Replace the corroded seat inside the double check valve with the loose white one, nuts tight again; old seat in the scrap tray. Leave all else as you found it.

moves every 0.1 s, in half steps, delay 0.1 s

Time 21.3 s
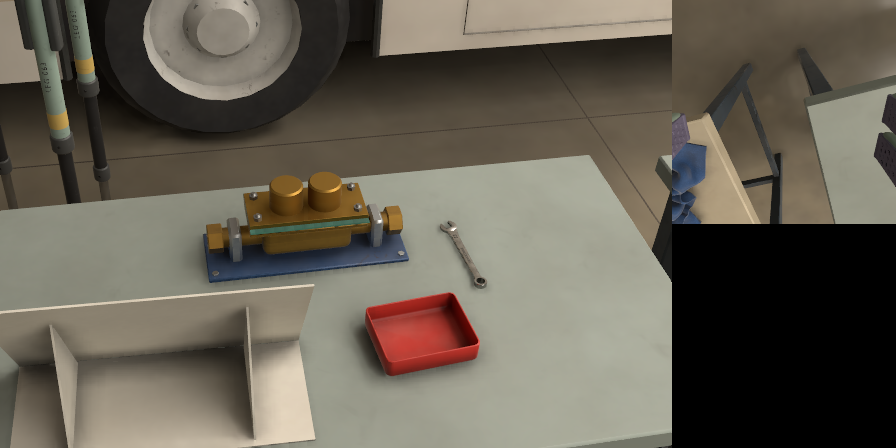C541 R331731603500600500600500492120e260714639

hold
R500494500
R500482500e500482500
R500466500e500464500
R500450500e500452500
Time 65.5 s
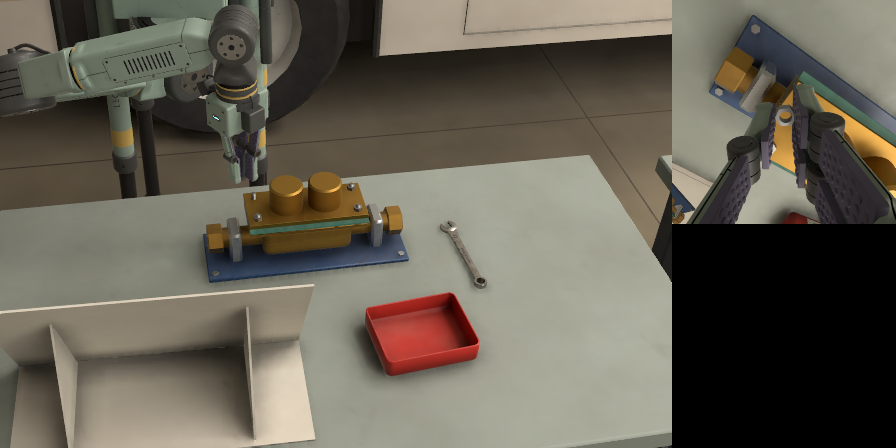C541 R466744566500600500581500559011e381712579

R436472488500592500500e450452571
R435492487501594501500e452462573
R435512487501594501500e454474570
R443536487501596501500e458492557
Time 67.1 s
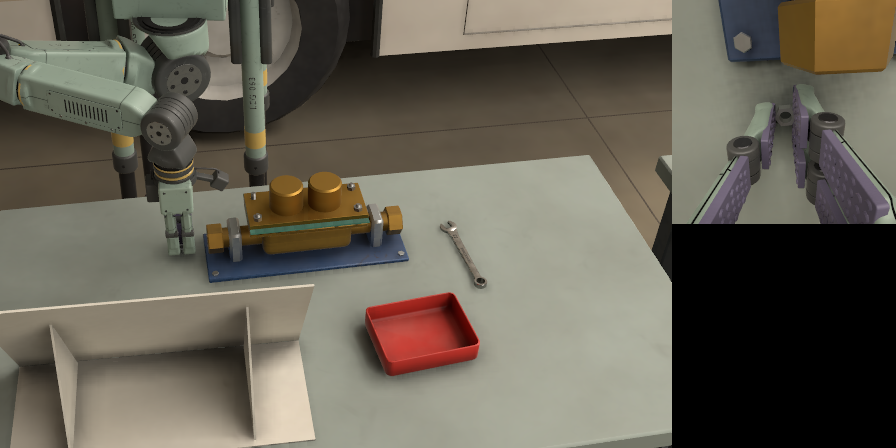C541 R443782561500600501514501401011e360720597

R500504500499500501510
R500502500
hold
hold
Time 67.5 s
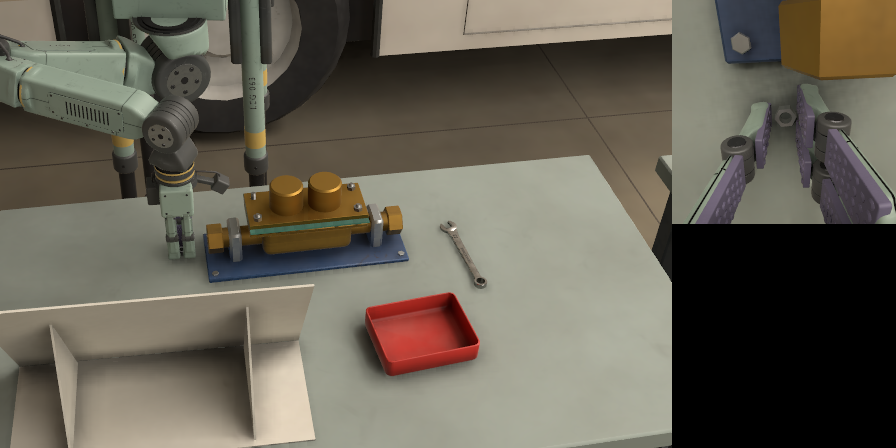C541 R443783561499600500514500401021e360720597

hold
hold
R500478500500502500500
R501456499500510500500
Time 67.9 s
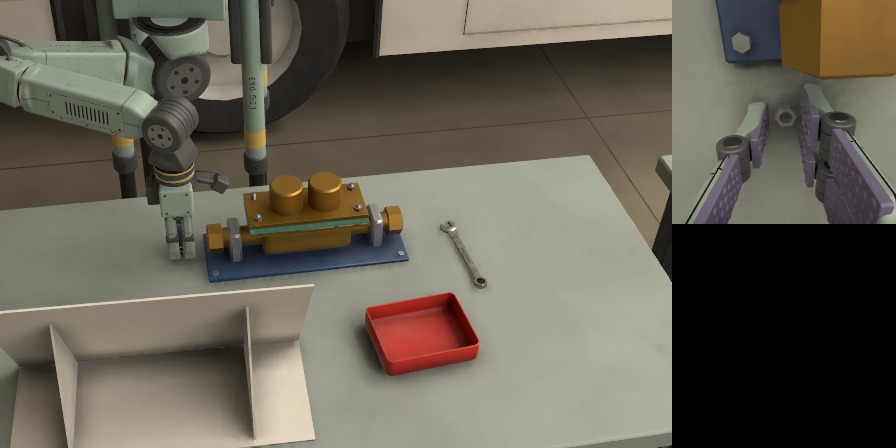C541 R443781561500600500513500401022e360719597

R501434499500536500500
R504428499500564500500e509470506
R507426498500582500500e508482497
R510434498500586500500e510488493
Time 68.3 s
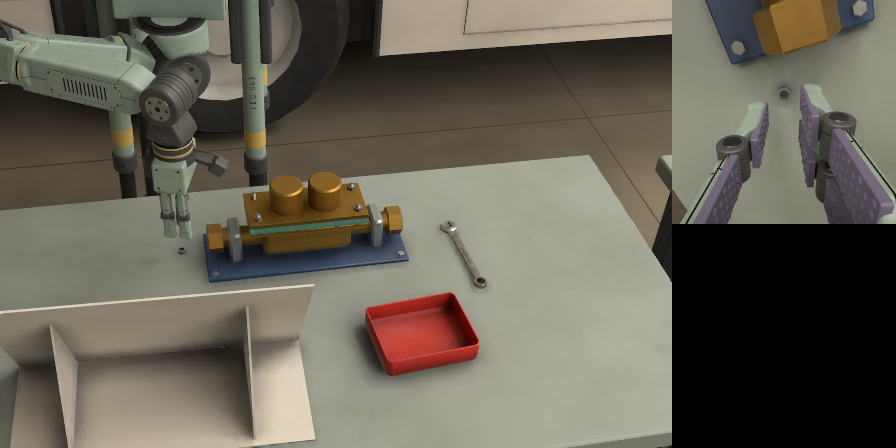C541 R444767561500600500474500403022e362713599

R511436497500586500500e515476496
R515438496500586500500e520472494
R521440495500586500500e524476484
R527444495500588500500e528474483
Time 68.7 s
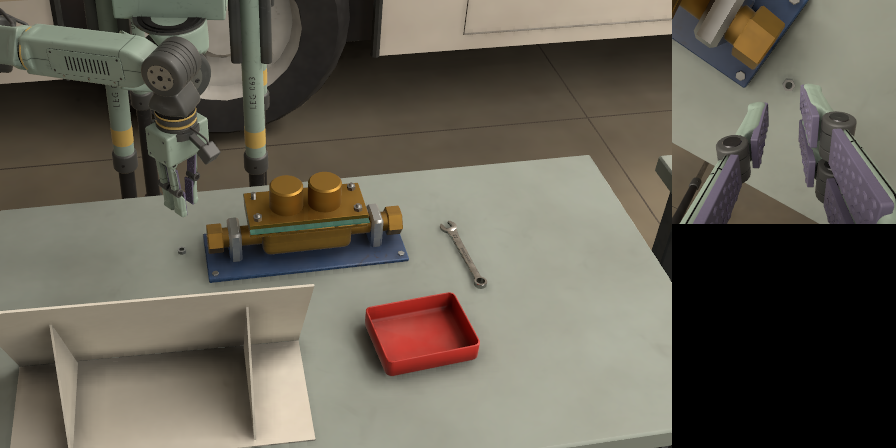C541 R447754560500600500423500436022e366708597

R535446492500588500500e535476475
R541454489500588500500e539486465
R551464488500590500500e546492455
R558476486500588500500e549496453
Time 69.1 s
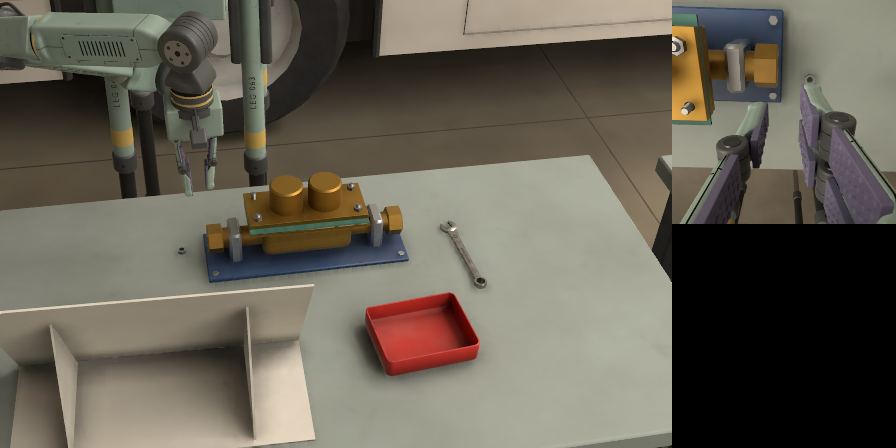C541 R455744558500600500400500494022e374705590

R561492486500588500500e552490458
R562506485500588500500e550496460
R562518485500586500500e547512454
R561528486499580499500e545514457
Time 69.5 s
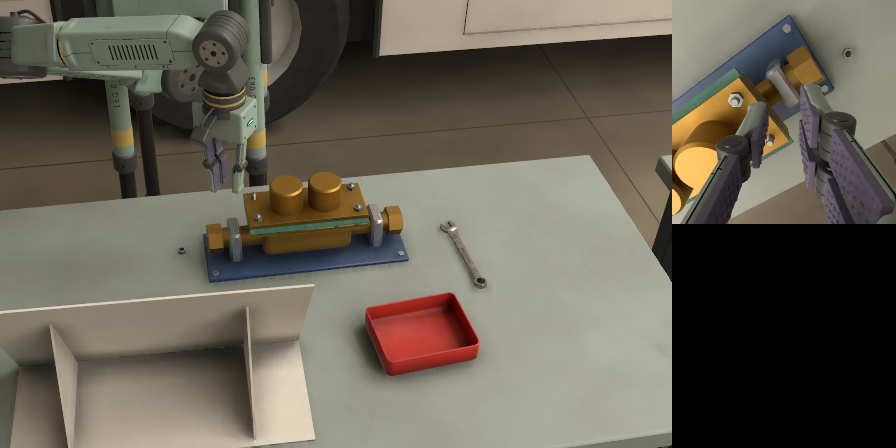C541 R468744555499600500416499554022e385704581

R549534489499556499500e535518464
R534532494500532500500e522528469
R517522497500514500500e512526479
R507512498e503512491
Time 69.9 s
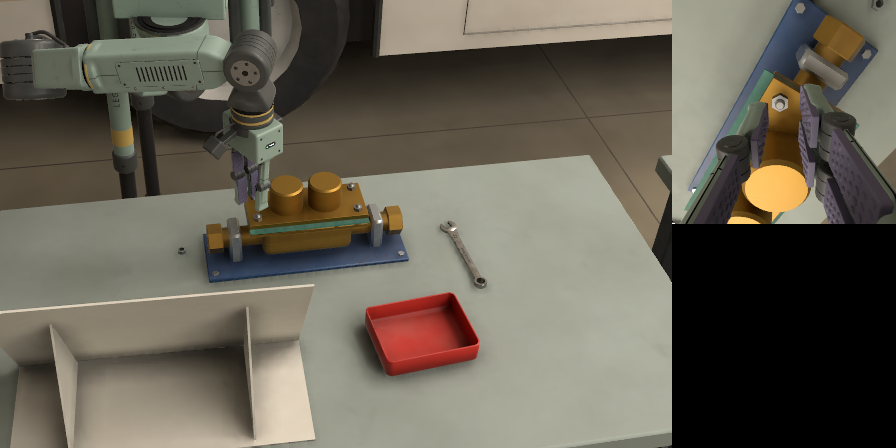C541 R476750554499600500434499575022e391709574

hold
hold
hold
R500514500
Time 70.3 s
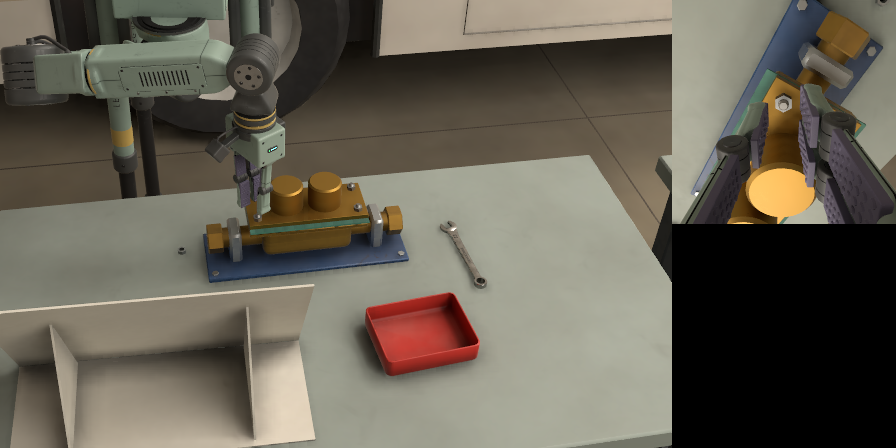C541 R476751554500600500434500575022e391709574

R500528500
R500532500
R500526500
R500516500
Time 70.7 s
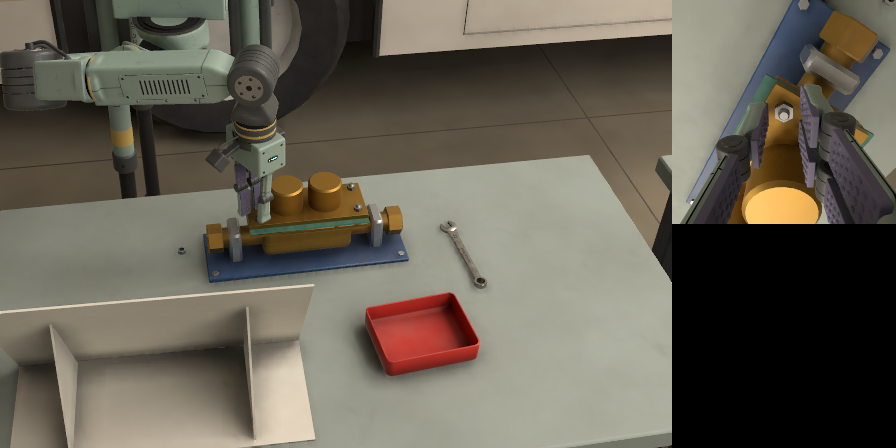C541 R476757554499600500434500575022e390711574

hold
hold
R501500501501500499486
hold
hold
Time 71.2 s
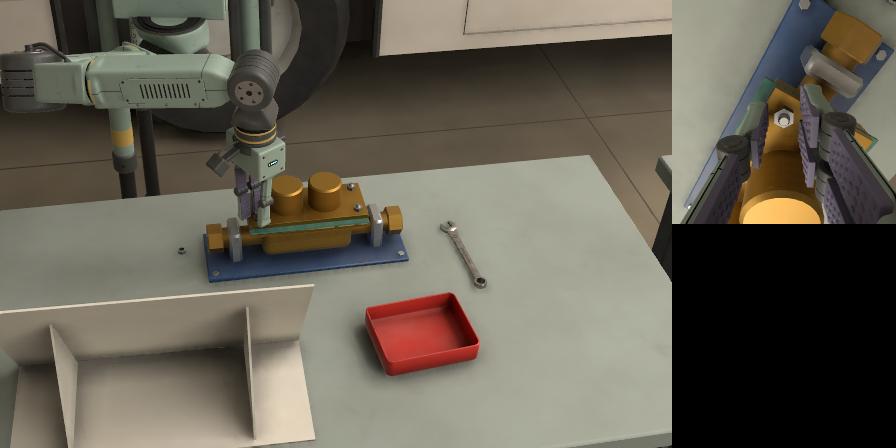C541 R476757554500600501434499575019e390712573

hold
hold
hold
R500498500500492500495
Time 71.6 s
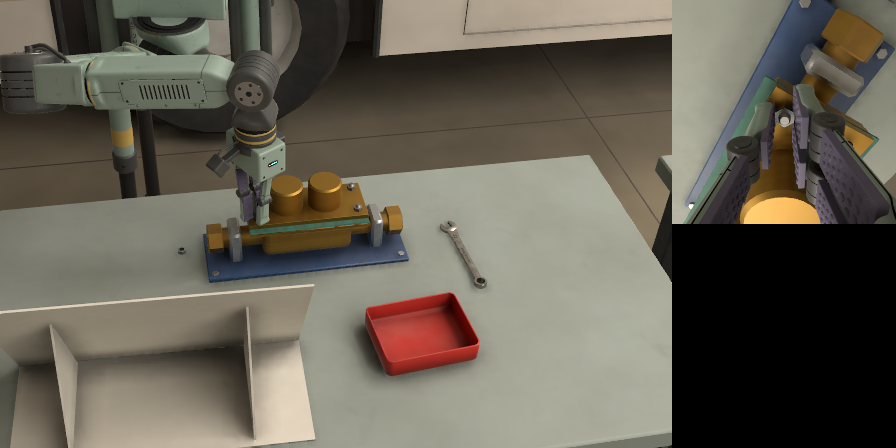C541 R476757554500600501434500575011e390712573

R500498500500454500500
R500498500499414499500
R500498500499392499500
R499498499500388500500e503522489
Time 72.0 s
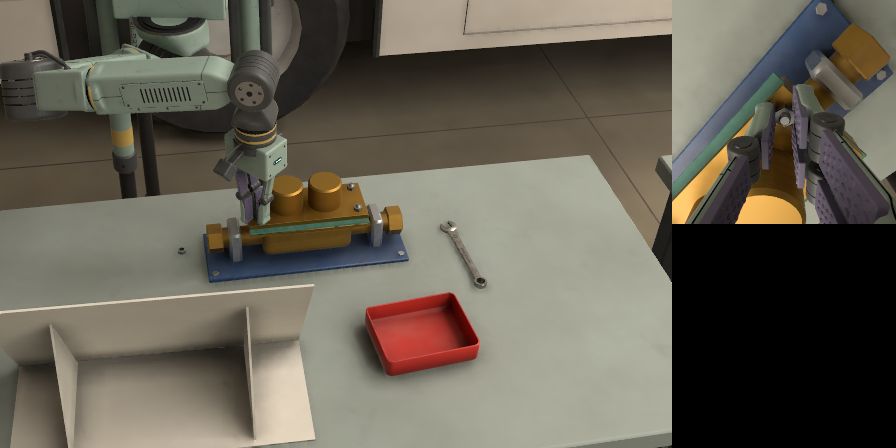C541 R476757554500600500410500543011e390718571

R499498499500386500500e501508496
R499498499500386500500e499498501
R499498499499386499500e500502500
R499498499499384499500e500494503
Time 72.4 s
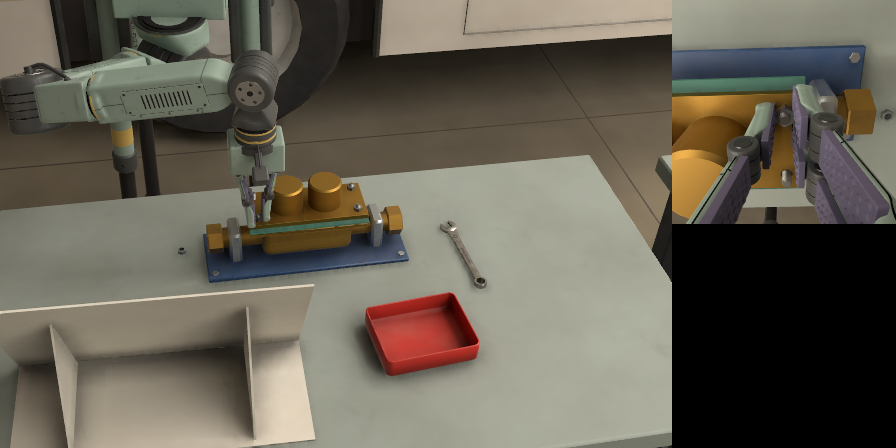C541 R476757554500600501407500464011e390719570

R499498499499386499500e500502500
R499498499497384500500e501496501
R499498499499386501500e500492503
R499498499500386500500e499496501
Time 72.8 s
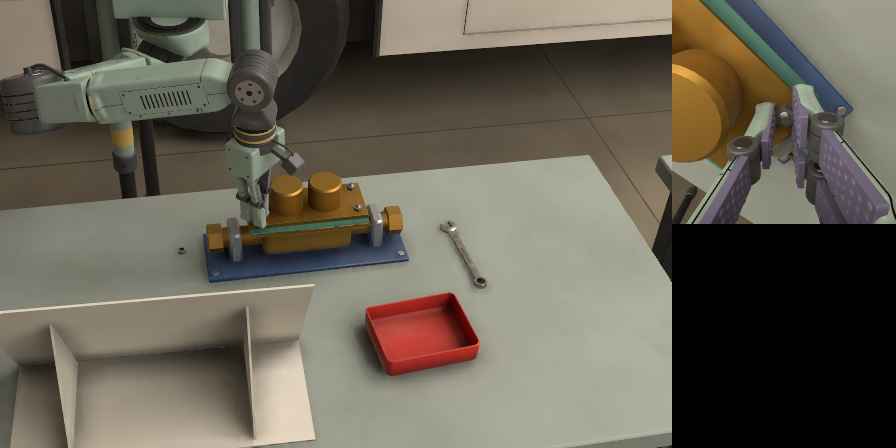C541 R476757554500600500463500407011e390718570

R500498497500386500500e499498501
R500498497499388499500e499506499
R500498497499388499500e500500500
R500498497499386499500e500500500
